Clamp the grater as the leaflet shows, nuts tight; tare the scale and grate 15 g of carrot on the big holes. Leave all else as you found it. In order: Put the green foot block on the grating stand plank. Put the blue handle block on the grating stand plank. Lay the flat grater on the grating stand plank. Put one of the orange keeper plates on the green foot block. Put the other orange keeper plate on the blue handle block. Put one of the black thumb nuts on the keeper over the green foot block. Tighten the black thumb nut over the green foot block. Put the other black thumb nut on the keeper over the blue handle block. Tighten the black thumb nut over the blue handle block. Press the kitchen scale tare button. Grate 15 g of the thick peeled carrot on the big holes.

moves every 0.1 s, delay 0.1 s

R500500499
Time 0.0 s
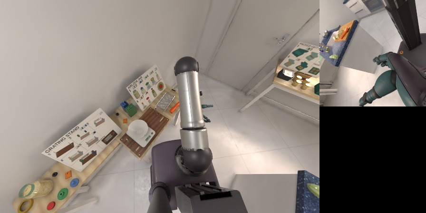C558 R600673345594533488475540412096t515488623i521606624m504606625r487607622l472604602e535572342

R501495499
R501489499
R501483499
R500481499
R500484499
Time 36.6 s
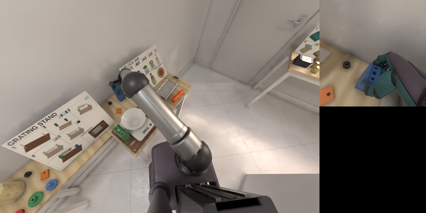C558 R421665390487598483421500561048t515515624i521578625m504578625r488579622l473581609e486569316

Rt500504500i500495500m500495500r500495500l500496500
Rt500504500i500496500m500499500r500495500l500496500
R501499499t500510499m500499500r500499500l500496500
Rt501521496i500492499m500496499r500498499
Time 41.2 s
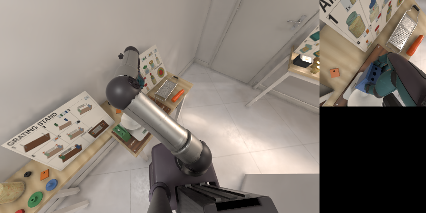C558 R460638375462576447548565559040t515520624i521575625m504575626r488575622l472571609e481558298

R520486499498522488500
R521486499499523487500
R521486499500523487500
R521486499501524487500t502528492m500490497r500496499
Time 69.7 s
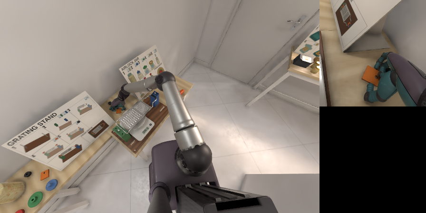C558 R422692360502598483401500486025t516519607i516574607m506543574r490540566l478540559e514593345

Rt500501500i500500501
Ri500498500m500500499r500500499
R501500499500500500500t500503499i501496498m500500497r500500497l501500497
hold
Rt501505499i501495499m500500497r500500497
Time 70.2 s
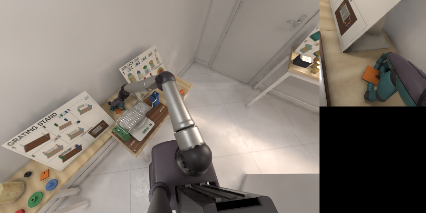C558 R422692360502598483401500487022t516520606i517572607m506544573r490540565l478540559e514593345

Rm500500497r500500497l501500498
Rm500500497l501500498
Rm500500497r500500497l500500498
hold
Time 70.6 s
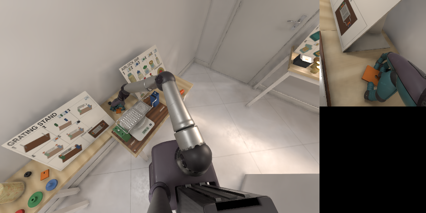C558 R422692360502598483401500487022t517521606i517572607m506544569r490540561l479540555e514593345

Rt500504499m500500497r500501497l500500498
R501498499
R501488498m500500497r500501498l500501498
R502475496
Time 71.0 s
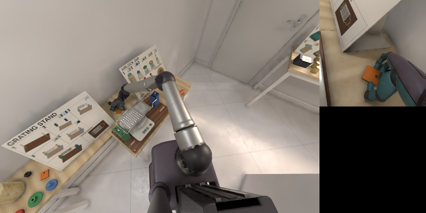C558 R422692360502598483401500487021t517521606i517572608m506544565r490541558l479540553e514592345

R502460488t500503499i500496499m500501499r499501499l500501499
R503451478t500502499i500497499m500501501r499501501l500501501
R504449467m500500503l500500502
R505450459r500500502
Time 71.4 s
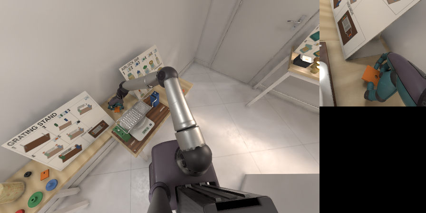C558 R422681356502598483401500487022t517521606i517572608m506544564r490542558l478541552e516585343

R506453453t500502500m500500502
R506456451
R506463456i501496499l501500500
R505471464t500504499i501495499m500500499r500500499l501500499
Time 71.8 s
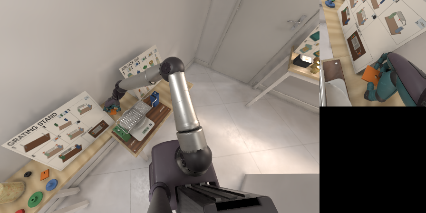C558 R424667343502599483401500487022t517521607i517572608m506544567r490542559l478541554e520569338

R504482476m500500498r500501498
Rt500503499i500497499r500501499
Rt500502499m500500501
Rr500499502l500500501
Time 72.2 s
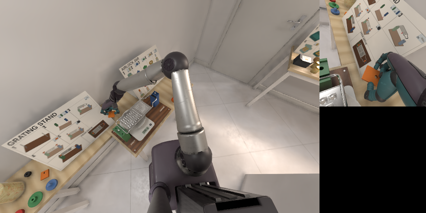C558 R424661336502598483401500487022t517521607i517572608m506544565r490542558l479541553e521561334

hold
Rm500500501
hold
R501499499 B497504506
B492512518
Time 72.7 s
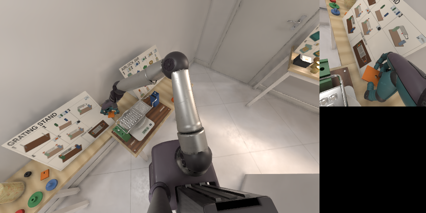C558 R424661335502598483401500487022t517521606i517572608m506544567r490541560l478541554e521561333

B486521531
B480529543
B475536553
B470542563
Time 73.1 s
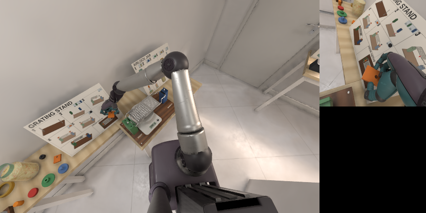C558 R424661335502598482401500487022t517521606i517572608m506544567r490541560l478541554e524561334

B466547570
B463550576
B462551579
B461552580
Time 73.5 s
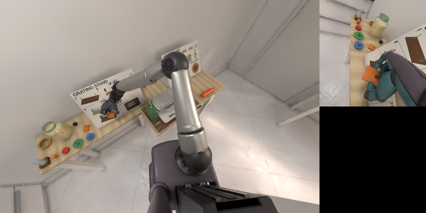C558 R424661335502598483401500487022t517521606i517572608m506544567r490541560l478541554e527561335

B462551578
B464549575
B467545570
B470541562
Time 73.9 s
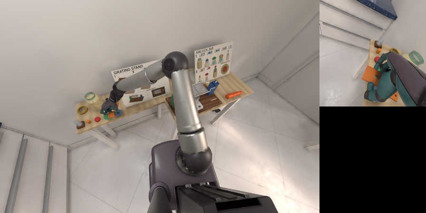C558 R425661335503598483401500487022t517521606i517572608m506544567r490541560l478541554e527561336

B475535553
B481528542
B487519530
B493511516
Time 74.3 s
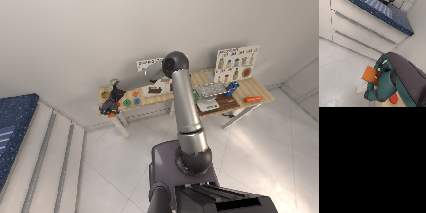C558 R425661336503598483401500487022t517521606i517572608m506544567r490541560l478541554e524561335

hold
hold
hold
hold
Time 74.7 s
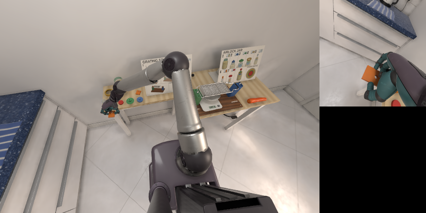C558 R425661336502598483401500487022t517521606i517572608m506544567r490541560l478541554e522561333

hold
R507498501498504498500
R513497504495508495500
R521496507492513492500
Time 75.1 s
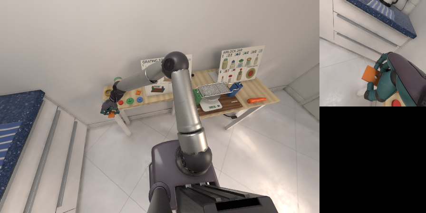C558 R426661336504598481401502490022t517521606i517572608m506544567r490541560l478541554e522560333

R526496509490516489500
R529496510489519488500
R531496510489520487500
R531497510489521487500
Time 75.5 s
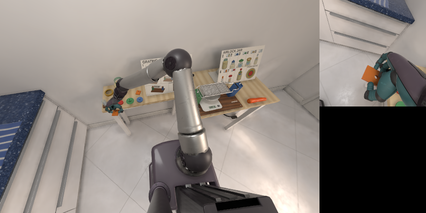C558 R433660338510595471401511505022t517521606i517572608m506544567r490541560l478541554e523557331

R531496511489521487500
R531496511489521487500
R532496511489521487500
R532497510490522487500
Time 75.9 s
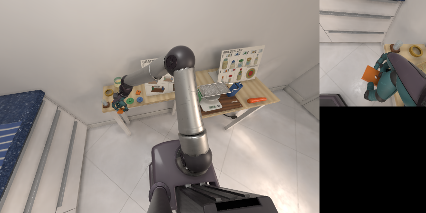C558 R442659341514589457407527524022t517521606i517572608m506544567r490541560l478541554e524553327

R533497510490522487500
R533497510490522487500
R533497510491522488500
R533497510491522488500
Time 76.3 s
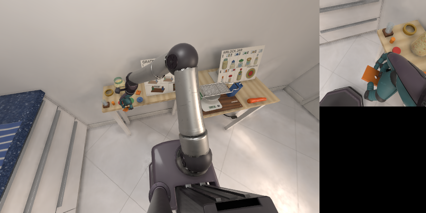C558 R452658344514582444419542541022t517521606i517572608m506544567r490541560l478541554e524549324

R533497510492522488500
R533496510492523487500
R533497510492523487500
R533496510492523487500
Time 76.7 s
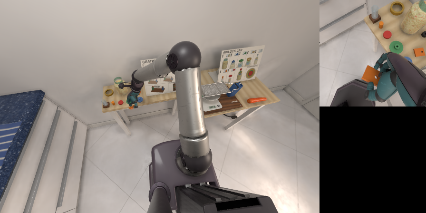C558 R462657347510575434437556554022t517521606i517572608m506544567r490541560l478541554e525547321

R533497509493523488500
R534497509493523488500
R534496509493523488500
R534496509494523488500
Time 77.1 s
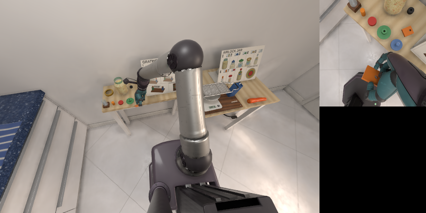C558 R472656350500568426463569563022t517521606i517572608m506544567r490541560l478541554e526544318

R534496509494523488500
R534496509495524487500
R534496509495524487500
R534496508495524487500
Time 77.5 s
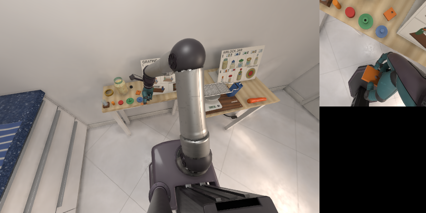C558 R481655353491564424486575565022t517521606i517572608m506544567r490541560l478541554e526543317

R534497508495524488500
R534496508495524488500
R534496508496523488500
R534496508496523488500
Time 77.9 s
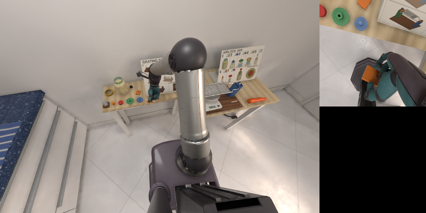C558 R490654355480562424512579561022t517521606i517572608m506544567r490541560l478541554e526542315

R534496508497523488500
R534496508497524487500
R532496507497523488500
R524497504498517491500
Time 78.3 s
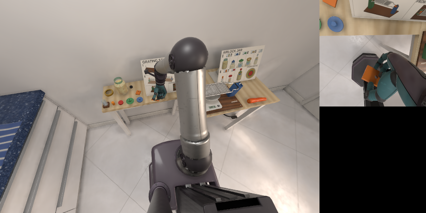C558 R501653359468563429539577550022t517521606i517572608m506544567r490541560l478541554e526541314

hold
R507498500
hold
hold
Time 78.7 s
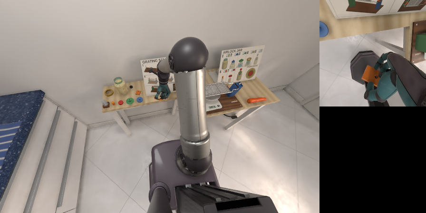C558 R504652359465564431547575546022t517521606i517572608m506544567r490541560l478541554e526541314

hold
R510499502499507496500
R520497504499514492500
R529496506499520489500
R532495507499523488500
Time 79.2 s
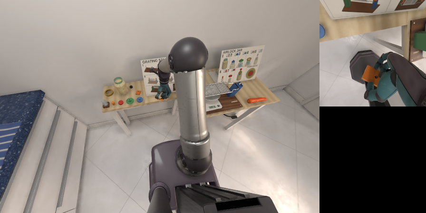C558 R506652360463564433552574543022t517521606i517572608m506544567r490541560l478541554e526541314

R533495507499524488500
R533495507499524488500
R533496506499524487500
R533496507499524487500
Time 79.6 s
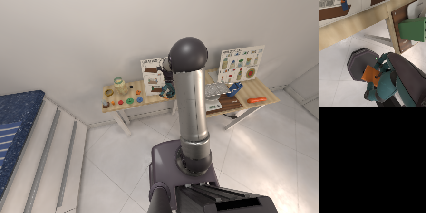C558 R516651363456569442569567527022t517521606i517572608m506544567r490541560l478541554e525541314

R533495506499524487500
R533495507499524487500
R532495506500524487500
R532495506500524487500
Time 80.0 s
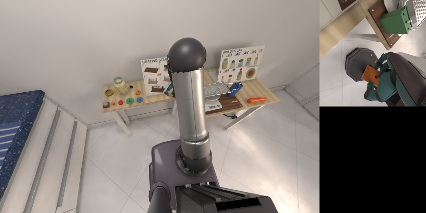C558 R525650366453575453582556507022t517521606i517572608m506544567r490541560l478541554e524541314

R532495506501523486500
R532495506501523486500
R531495507501523486500
R531495507501524486500
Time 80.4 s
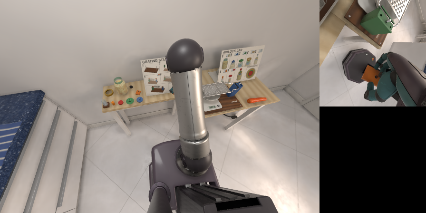C558 R536649369454583467589543482022t517521606i517572608m506544567r490541560l478541554e523543316

R531495507501524486500
R531495506501523486500
R531495506501523486500
R531495506502523486500
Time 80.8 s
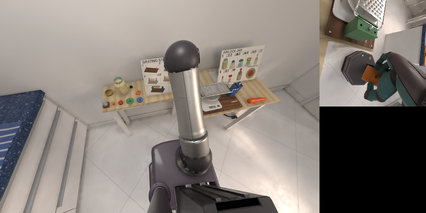C558 R544648371459588478587531463022t517521606i517572608m506544567r490541560l478541554e522545318

R531495507502523486500
R530496507502523486500
R530496507502523486500
R530496507503523485500
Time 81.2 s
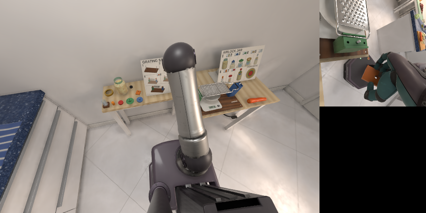C558 R554647374469594488580520443022t517521606i517572608m506544567r490541560l478541554e521548321

R530497507503523485500
R530497507503523485500
R530498507503523485500
R530499507503522485500
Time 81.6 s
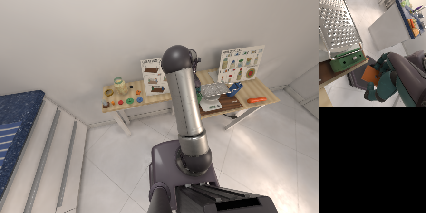C558 R564646377482598497566510425022t517521606i517572608m506544567r490541560l478541554e521552325

R530501507503522485500
R529503507503522485500
R528506508503522485500
R525510507503522485500
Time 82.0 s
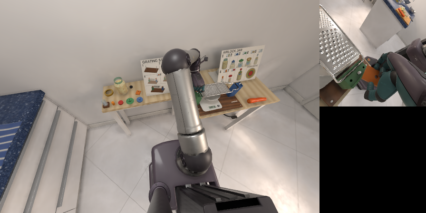C558 R573646380498600503547503412022t517521606i517572608m506544567r490541560l478541554e521558330

R518513505503519486500
R511514502502515489500
R505510500502509493500
R502506499
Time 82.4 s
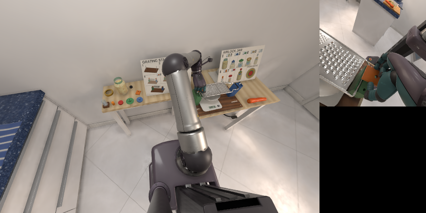C558 R580650382514599504527500404022t517521606i517572608m506544567r490541560l478541554e521565336

hold
hold
hold
hold
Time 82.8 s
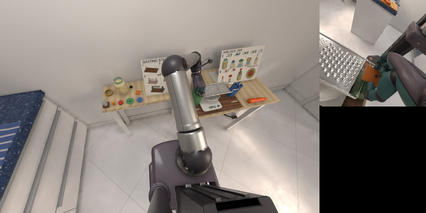C558 R581651382517598505524501403022t517521606i517572608m506544567r490541560l478541554e521566336

hold
R500500499499500500500
R500503499498500499500
R500505500498500498500
R500507500498500498500
R501508500499500498500
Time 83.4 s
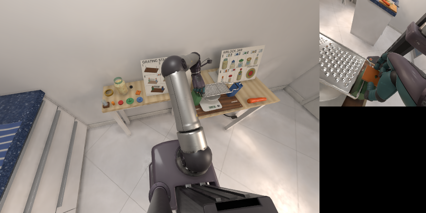C558 R580652382518598503524499403022t517521606i517572608m506544567r490541560l478541554e520567337

R501508499
R501508499
R501507499
R501507499
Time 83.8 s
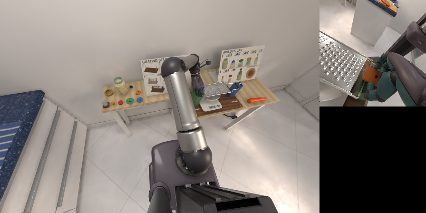C558 R581655382520598502524498403022t517521606i517572608m506544567r490541560l478541554e520570338

R501507499
R501508499
R501508499
R501508499
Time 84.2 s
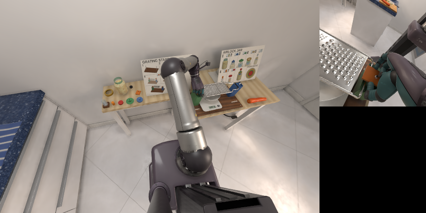C558 R581657382520598502524498403022t517521606i517572608m506544567r490541560l478541554e520571339

hold
hold
hold
hold
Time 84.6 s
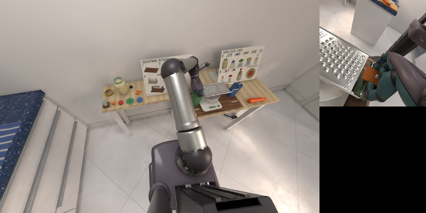C558 R581659382520598502524498403022t517521606i517572608m506544567r490541560l478541554e520572339

Rt499501500i500498499l500500501
Rt500501500i500499500l500500501
Rt500498500i500502500l500500499
Rt499496500i499504500l500500499
Rt499495501i500504500
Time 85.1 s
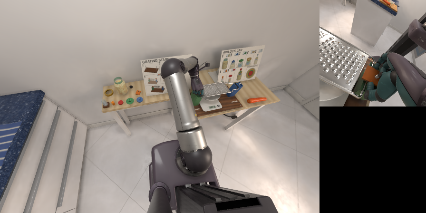C558 R581659382520598502524498403023t517521606i516573608m506544567r490541560l478541554e520572339

hold
Ri500501500
Rt500498500
hold
Rt500498500
Rt500497500
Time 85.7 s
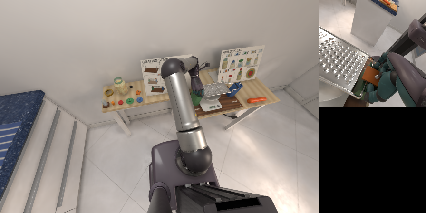C558 R581659382520598503524498403029t516516607i516577608m506544567r490541560l478541554e520572339

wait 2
R497488499
R492477499500499501500
R482471497500496504500t500500499m500500501r500500501l501500501
R473474496500492507500t500501500i500501500m500499504r500500502l500500502
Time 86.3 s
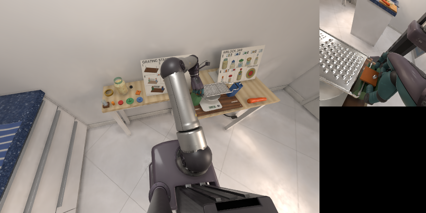C558 R579654382518598503525498403031t516515607i516577608m506544568r490541560l478541554e519568337

R469481495500487511500m500499505r500500503l500500503
R469488495500483514500m500500505r500500503l500500502
R471492496500481516500l500500502
R472495496500480517500r500500502
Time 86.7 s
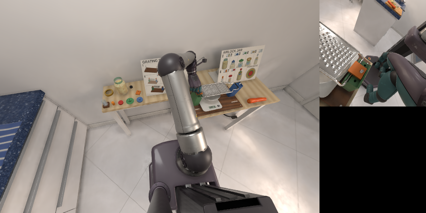C558 R570650381507600504537501407030t516516607i516578608m506543573r490541563l478541557e517562333

R473497496500479517500
R473498496500479517500r500500502l501500501
R473499496500478517500r500499501
R473499496501478517500r500499501
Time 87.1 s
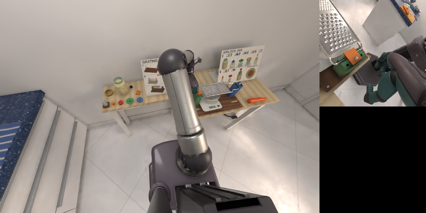C558 R561649380488599504555510417030t516516607i516578608m506544574r490541565l478540558e517556327

R472499497501478516500l500499501
R473500496501478516500
R472500497501478516500
R472501497502478516500
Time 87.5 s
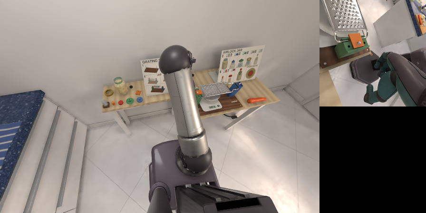C558 R551649379471596500571521432030t516516607i516578608m506544574r490540566l478540559e519550323

R472500497502478515500
R472500497503478515500
R472501496503477514500
R472501497504477514500
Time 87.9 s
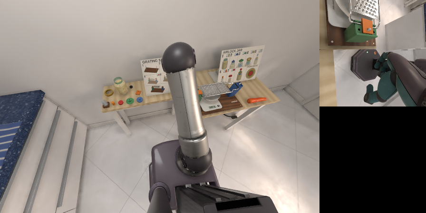C558 R542649378457590493580535451030t516516607i516578608m506544574r490540566l478539559e521547320

R472501497504477514500
R471500497504477514500
R471501497504477513500
R471501497504477513500
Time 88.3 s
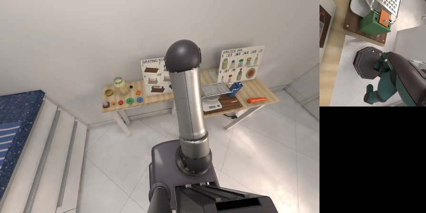C558 R532649377447583484583548473030t516516607i516578608m506544574r490540566l478539559e523544317

R471501498505477512500
R471501497506477512500
R471501497506477512500
R471500498506476512500
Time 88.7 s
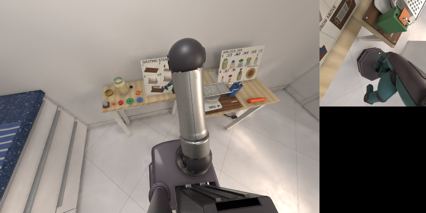C558 R522650376441576473579561499030t516516607i516578608m506544574r490540566l478539559e525541315

R470500498506476511500
R470500497507476511500
R470500497508476510500
R470500497508476510500
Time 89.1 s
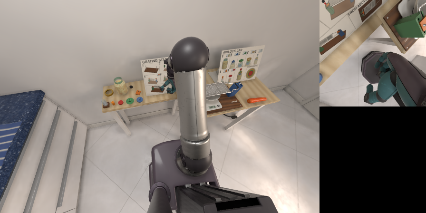C558 R514650375440572464570568520030t516516607i516578608m506544574r490540566l478539559e526541314

R470500497508476510500
R470500497508477510500
R470500497509477510500
R471500497509478509500
